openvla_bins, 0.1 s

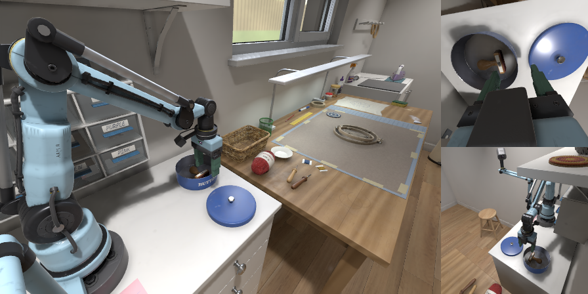R -45 68 650, -1 85 53, 73 37 -58, 68. Camera 489, 0 -85 -53

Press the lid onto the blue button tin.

140 136 117 129 128 128 126
